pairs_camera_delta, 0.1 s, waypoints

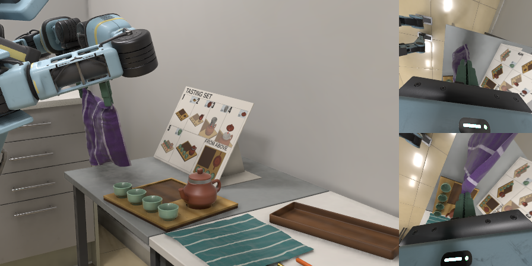R -270 -93 1654, 16 93 32, 20 -35 91, 2. L -376 -127 1817, 15 94 31, 83 -29 48, 2. Base. Camera 579, 0 -97 -24

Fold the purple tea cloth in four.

R: position x=+1 y=+0 z=+0 rotation rx=+0.0 ry=-0.3 rz=+0.0 grip=+2 | L: position x=+1 y=+1 z=+0 rotation rx=-1.1 ry=+0.3 rz=-0.3 grip=-1 | base forward=+0 left=+1 turn_left=+0.0
